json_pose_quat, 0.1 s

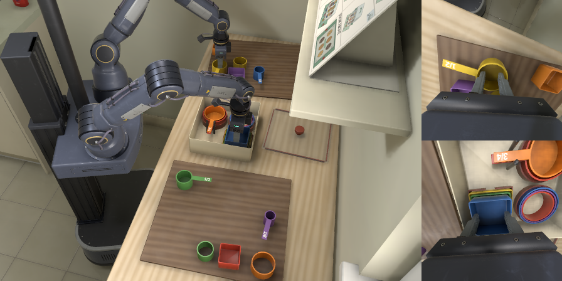R 545 -154 77, 0 0 -100, 31 95 0, 58. L 530 299 50, -1 0 -100, 8 100 0, 29. Base. Camera 350 -1082 1143, 6 65 -76, 100 -10 0
{"right": {"position": [0.545, -0.154, 0.077], "rotation": [0.002, 0.156, 0.988, 0.001], "gripper": 0.058}, "left": {"position": [0.530, 0.299, 0.050], "rotation": [0.003, -0.041, -0.999, -0.001], "gripper": 0.029}, "base": [0.000, 0.000, 0.000]}

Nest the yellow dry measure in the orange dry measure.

{"right": {"position": [0.545, -0.154, 0.060], "rotation": [0.003, 0.156, 0.988, 0.002], "gripper": 0.061}, "left": {"position": [0.530, 0.300, 0.048], "rotation": [0.004, -0.041, -0.999, -0.001], "gripper": 0.044}}
